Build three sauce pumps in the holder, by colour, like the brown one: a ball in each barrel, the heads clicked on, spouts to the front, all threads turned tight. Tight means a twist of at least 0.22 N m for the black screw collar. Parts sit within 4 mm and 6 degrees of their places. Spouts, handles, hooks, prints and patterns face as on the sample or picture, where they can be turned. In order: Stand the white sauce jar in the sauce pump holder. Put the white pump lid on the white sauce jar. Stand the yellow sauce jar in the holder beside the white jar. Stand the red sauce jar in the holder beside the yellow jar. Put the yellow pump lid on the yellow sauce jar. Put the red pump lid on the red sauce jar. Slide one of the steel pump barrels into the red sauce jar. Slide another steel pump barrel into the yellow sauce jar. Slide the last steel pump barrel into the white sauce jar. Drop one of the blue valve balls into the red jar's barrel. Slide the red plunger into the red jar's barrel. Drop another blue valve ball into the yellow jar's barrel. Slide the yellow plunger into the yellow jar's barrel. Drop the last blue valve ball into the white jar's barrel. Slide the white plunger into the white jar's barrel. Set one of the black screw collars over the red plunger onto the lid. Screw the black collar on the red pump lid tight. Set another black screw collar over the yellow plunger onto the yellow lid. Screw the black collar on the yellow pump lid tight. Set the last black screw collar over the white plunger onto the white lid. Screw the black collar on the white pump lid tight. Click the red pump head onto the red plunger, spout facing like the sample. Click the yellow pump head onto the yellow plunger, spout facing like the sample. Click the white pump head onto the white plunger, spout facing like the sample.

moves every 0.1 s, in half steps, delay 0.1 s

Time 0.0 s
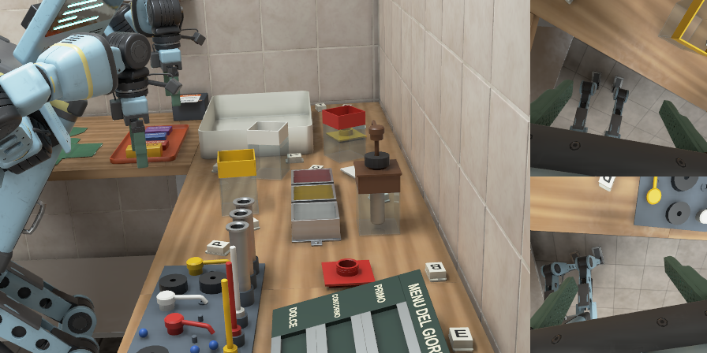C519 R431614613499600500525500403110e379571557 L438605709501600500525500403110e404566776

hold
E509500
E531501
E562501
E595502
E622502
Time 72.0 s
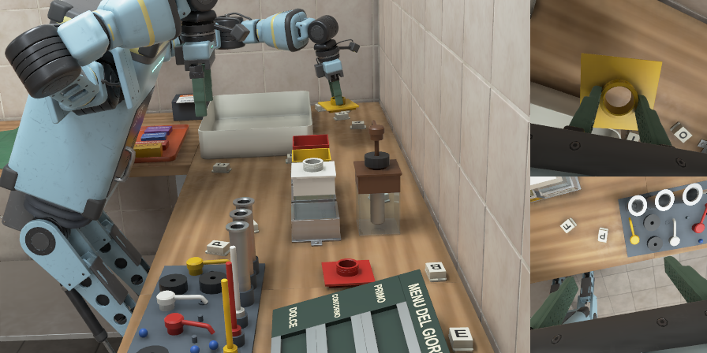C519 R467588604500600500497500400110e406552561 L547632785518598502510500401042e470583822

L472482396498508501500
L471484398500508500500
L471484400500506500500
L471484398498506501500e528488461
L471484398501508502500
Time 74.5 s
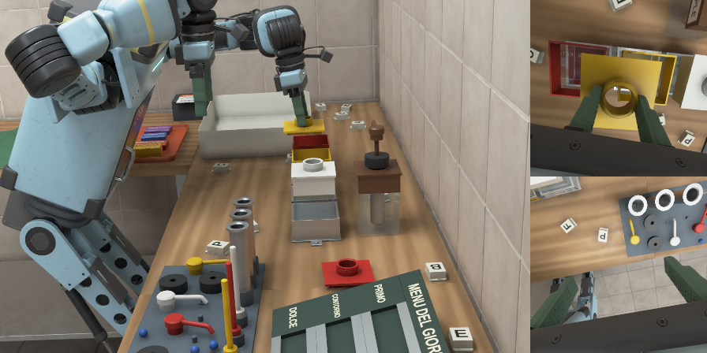C519 R467587605500600500497500400110e406552561 L519619681517599497485500401042e491575756

L513528452
L512532455
L509532464499502498500
L505526480
L502522493
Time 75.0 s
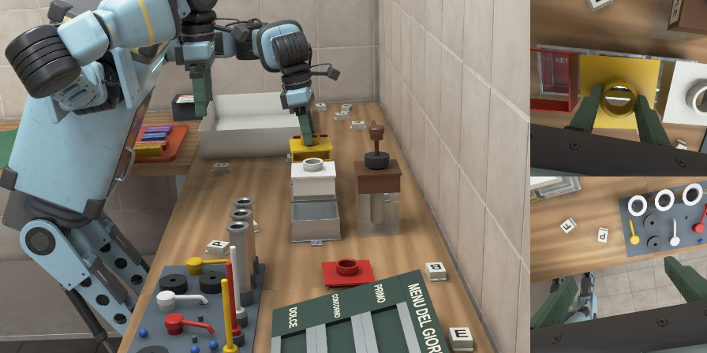C519 R467588604500600500497500400110e406552561 L522627670517599497484500401042e489579745

L500520500500500500500
L500520500
L500520500
L501524502
L501528502
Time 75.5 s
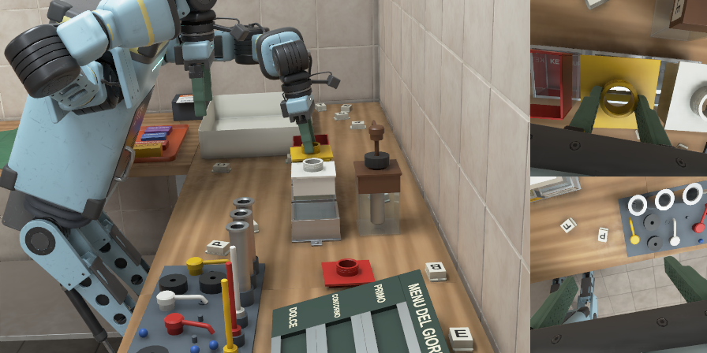C519 R467587605500600500497500400110e406552561 L522631670518598497484500401042e489581745

L501532502
L501534502e501510504
hold
hold
hold
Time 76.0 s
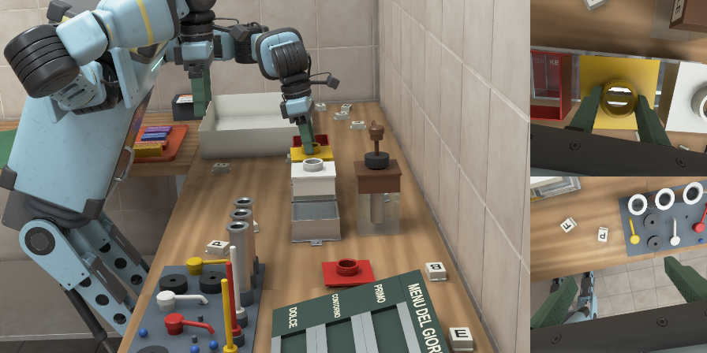C519 R467588605500600500497500400110e406552561 L522631670519598497484500401042e489581745

R501508483500502500462 L501518502
R499516469500504500500e494540487 L501506502501500504518
R498516471500504500500e493534490 L501504502
R498508484
R497506488500502500500
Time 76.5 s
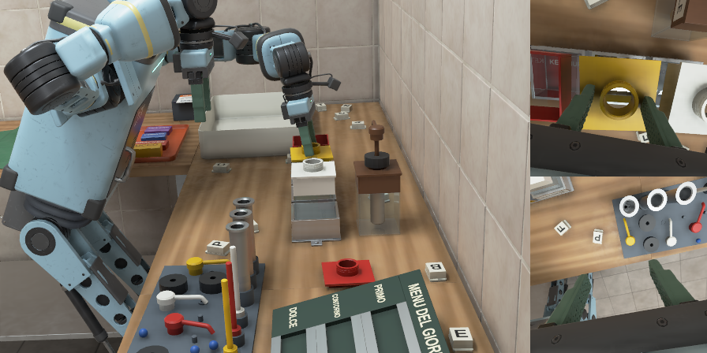C519 R467590599500600500495500400072e405560559 L522631670517598497484500401060e489581745

R497508488
R499510488500502500500
R499508488
R497508488498502501500
R496508487500504500500
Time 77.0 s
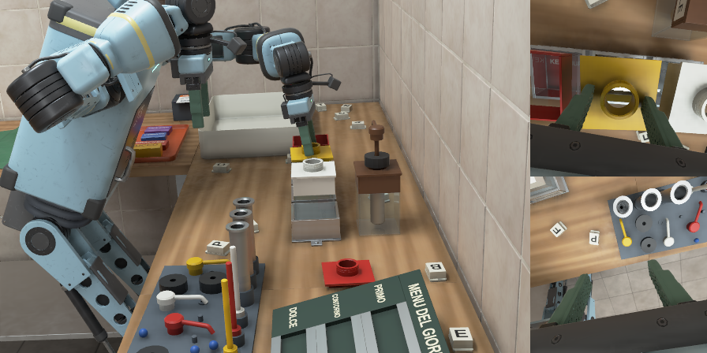C519 R466592596500600500493500400072e406568557 L522631670517599497484500401060e489581745

R496508487e503528497
R499508488e501522498
R499506490498502501500e501516498
R499508490e493506498 L500500500
R496508487500502500500e485498500
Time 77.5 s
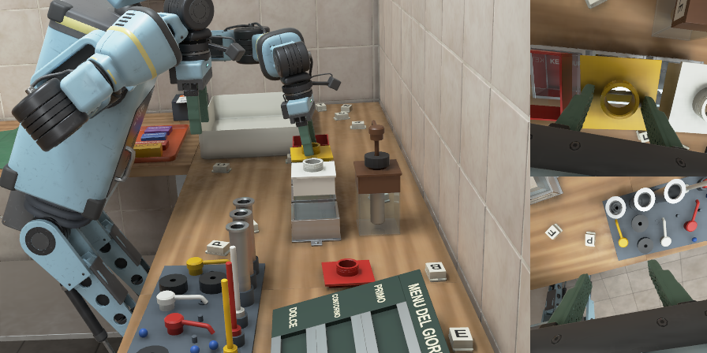C519 R466594593500600500491500400072e407574557 L522631670517599497484500401060e489581745

R496512478500504500500e469490501 L500496500
R494528458500508500500 L500484500
R494542435500510500500 L500472500
R504554426500512500500 L495452512501498502500
R521564429500514500500 L492434529501498502540
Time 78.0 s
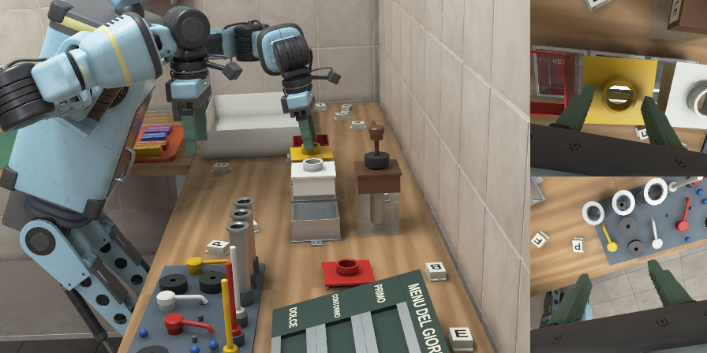C519 R465603580500600501484500401072e393565559 L521625671516599498484500401060e489578745

R547568445498514501500 L489440555501498504540
R570568468498514501500 L482462584501498504540e512480584
R585566492500514500500 L479480600499496504528e510492601
R592558509499514498500 L476486605500496506500e503500605
R594554517498516499500 L476488605502498506500e496500601
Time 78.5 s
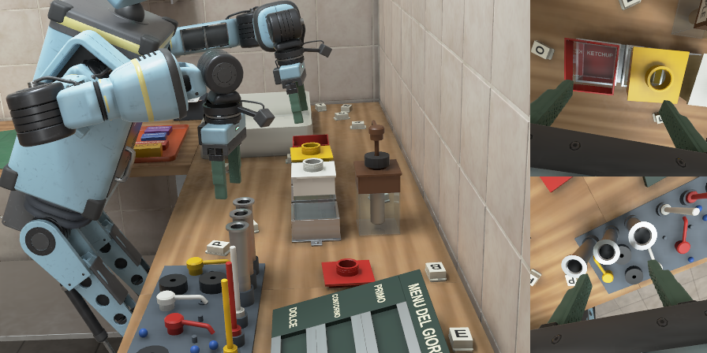C519 R484621573500600501471501404072e409579556 L516614693514599498487499401110e492573768

R595552519498516501500 L476488605501498504500e489496599
R595554521500514500500 L473490603502498506500
R595554521500514500500 L476488605502496506500
R595552521499516498500 L476486605502496506500
R595552521499516498500 L476488605
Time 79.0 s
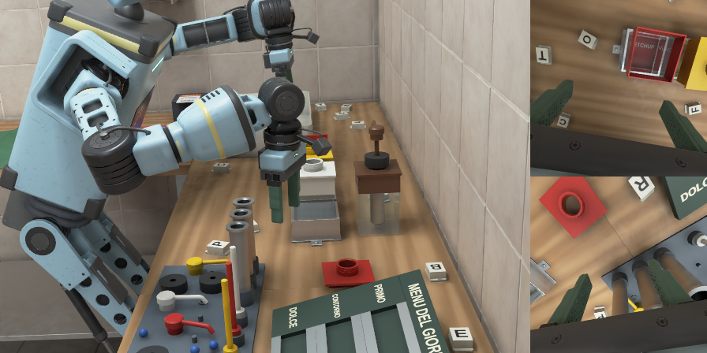C519 R509636577500600500457500410072e436600564 L510610722510599499490500401110e486573795

R593550519498514501500 L474488605501498504500
R589546520498512501500 L474488605502496506500
R570536518499510498500 L477488602502496506500e446500586
R549526511499508498500 L477488602e440494580
R527514507 L475486601501498504500
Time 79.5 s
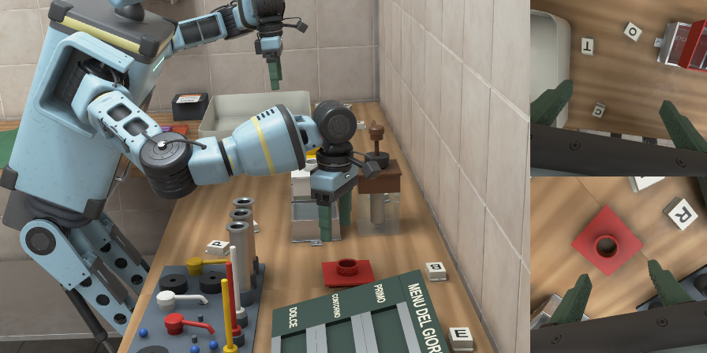C519 R530647581499600500448499415072e454606576 L503607751507600499492500400110e472574819

L475486601499496504500
R502500501 L477488602500496506500
L477486602
L475486603503498503500
L475486603501498504500
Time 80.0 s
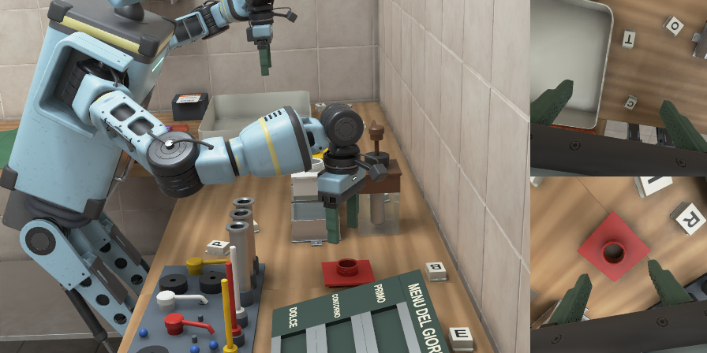C519 R531647582500600500448500415072e455606577 L496603779504600500495500400110e451576837

L479488600501496504500
L479488593501496504500
L484490573
L488494553
L494496529502500501500
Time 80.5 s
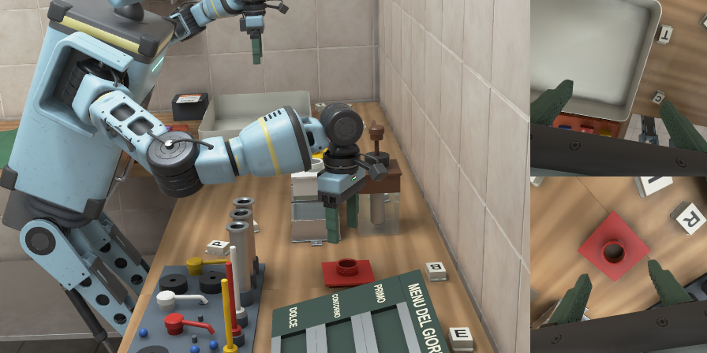C519 R531647582500600500448500415072e455606577 L490600801501600499497499400110e435577845

L498498509
hold
hold
R502516501
R505534503
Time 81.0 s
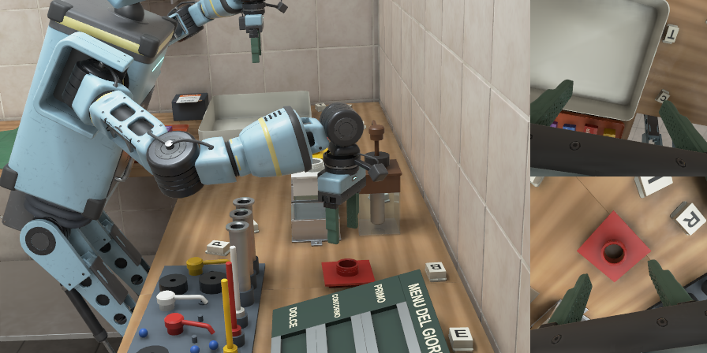C519 R531648582500600500448500415072e455606578 L490600803500600500497500400110e435577845

R507556502
R509566502
R507562502
R502550501
R500536500
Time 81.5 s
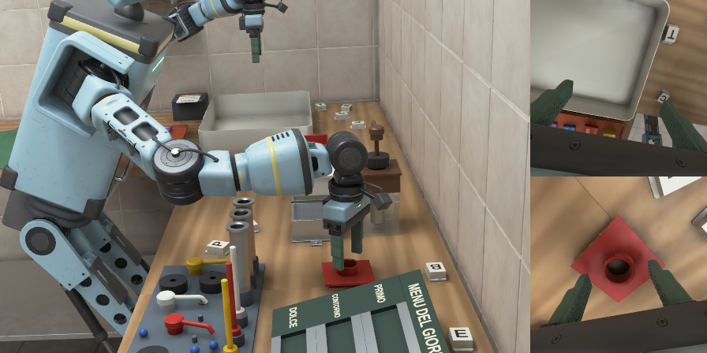C519 R533664583500600500448500415072e456611580 L490600803500600500497500400110e435577845

R500522500
R500512500
hold
hold
hold
R500498500500500500460
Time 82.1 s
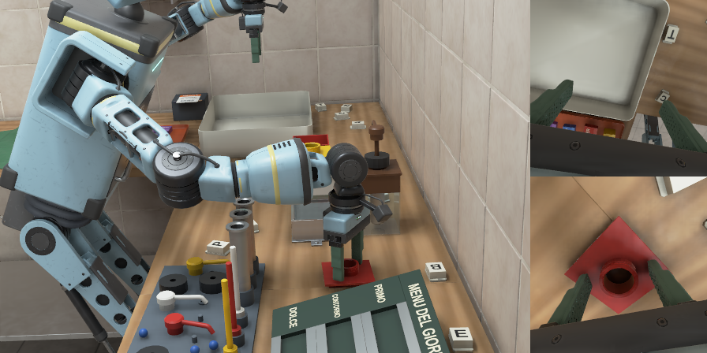C519 R533667583500600500448500415072e456612581 L490600803500600500497500400110e435577845

R500500500500502500460
R500500500500502500460
R500500500500500500460
R500500500500500500490
R500500500500500500490
R500500500500500500490
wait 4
R500482500
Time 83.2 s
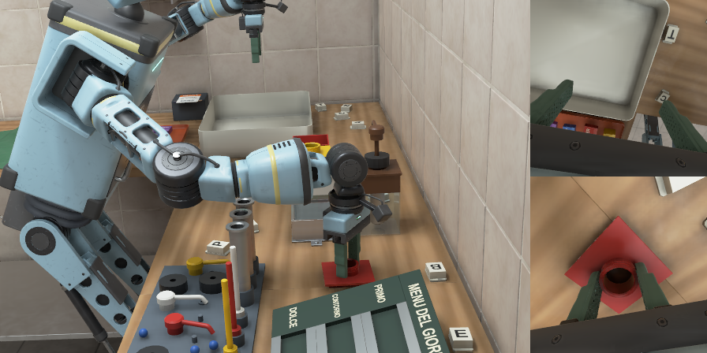C519 R533667583500600500447500415042e456612581 L490600803500600500497500400110e435577845

R500462500
R500442500
R500432500
R501424502
R501424502
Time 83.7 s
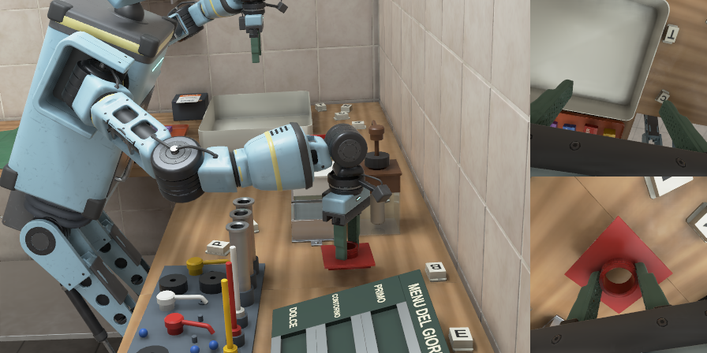C519 R533654583500600500447500415042e457607579 L490600803500600500497500400110e435577845

R500426500
R500426500
R500424500e506456492
R501426502e505446490
R499426502502502499500e504444491
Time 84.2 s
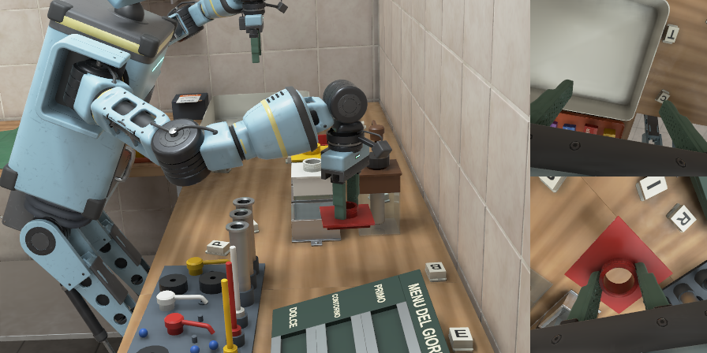C519 R533633583500600499447499415042e459596577 L490600803500600500497500400110e435577845

R496426507e502446493
R490432530e498448492
R483446557e491454490
R473468579e488462489
R466490593e491478492
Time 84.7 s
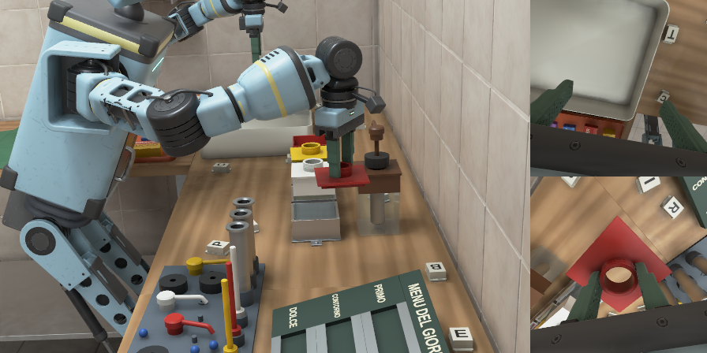C519 R530616592500600499446500416042e457582574 L490600803500600500497500400110e435577845

R464502600e498494499
R466506601e505490505
R472504606500502500500e513488511
R476506607 Le499496502
R483504609
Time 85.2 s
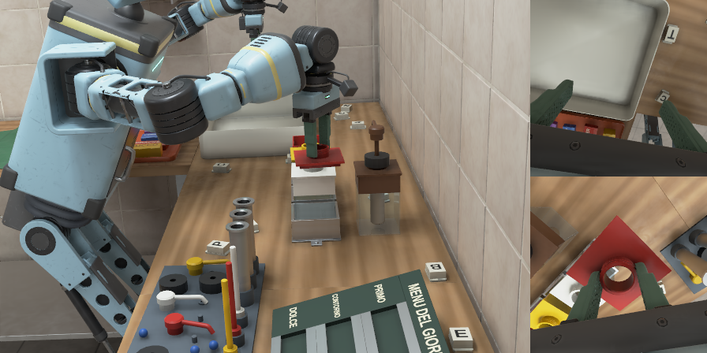C519 R520616619500600499446499416042e460580577 L490600802500600500497500400110e435577845

R489502607
R495506607e545486548
R500504610e546482553
R506502609e549488563
R508506608e549498569
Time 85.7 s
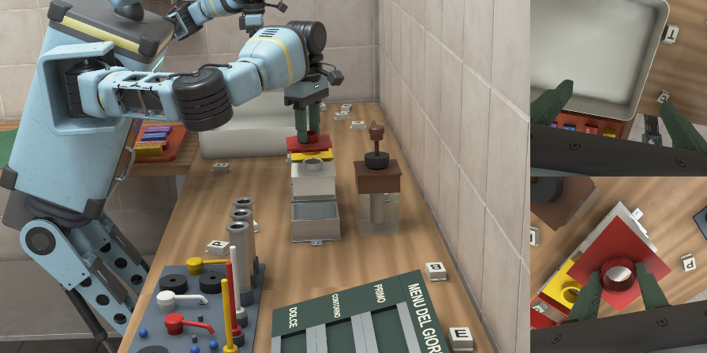C519 R518617649500600499446499416042e473577591 L490600803500600500497500400110e434576845

R514504606502502499500e547496576
R516506606
R518502605
R518504605
R520504600
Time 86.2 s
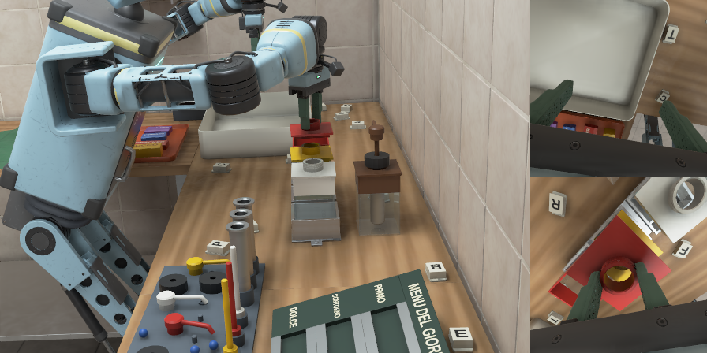C519 R522618678499600500445500416042e485577615 L490600803500600500497500400110e434576845

R520504592
R516502570
R511502547
R506500521
hold
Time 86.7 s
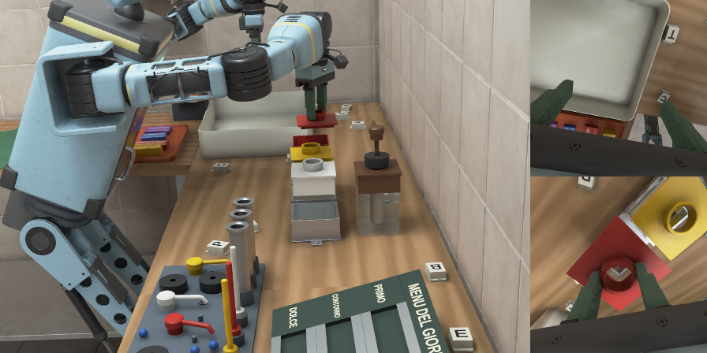C519 R526619698499600500445500416042e488576631 L490600803500600500497500400110e434576845

hold
R500500500
R499502502500502500500
R491512505
R483526507498504501500
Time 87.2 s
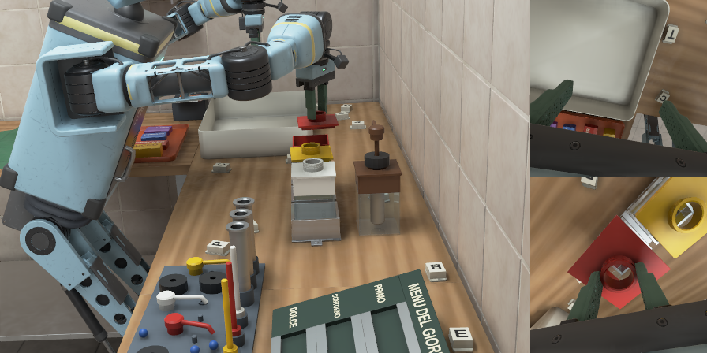C519 R526620698500600500444500417042e488577631 L490600803500600500497500400110e434576845

R481536505
R481536507501504502500
R489530505
R496524501500502500500
R499520498
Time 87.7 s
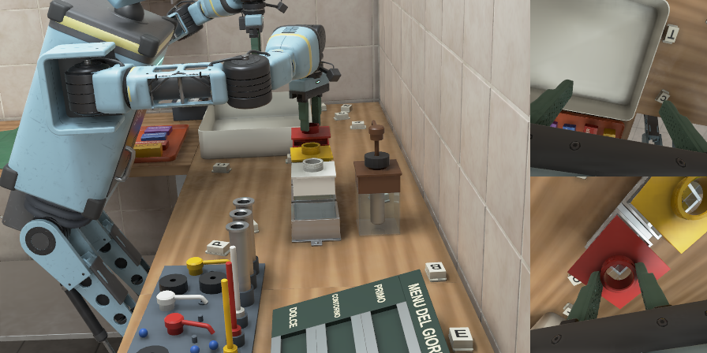C519 R521629700499600500442499419042e488581630 L490600803500600500497500400110e434576845

R500520500
R500522500
R502526499
R501530498
R501534498
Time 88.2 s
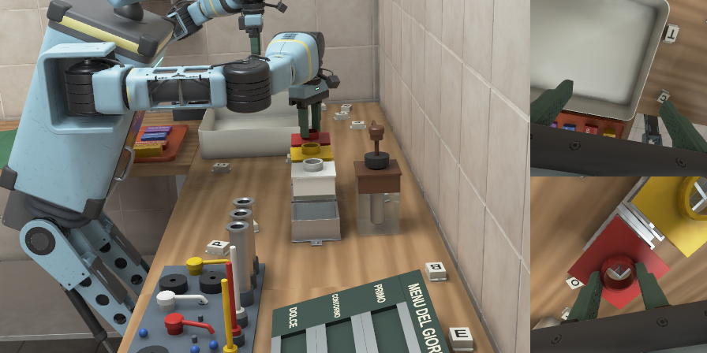C519 R521631700500600500441500419042e488583630 L490600802500600500497500400110e434576845

R501536498
hold
hold
hold
R501538498
R501542498
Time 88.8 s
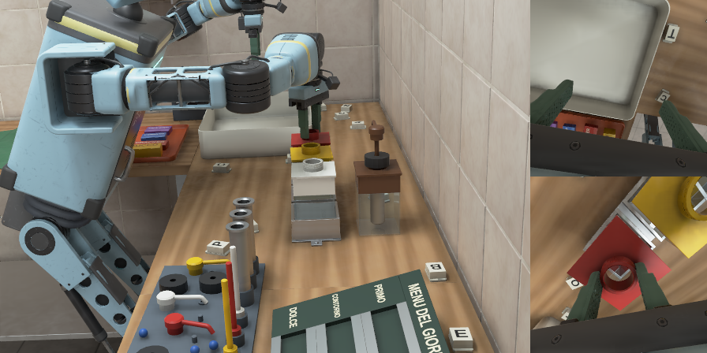C519 R521632700500600501441500419042e488583630 L489600803500600500497500400110e434576845

R501542498
hold
hold
R502518499
R502506499498500501518
R500504500
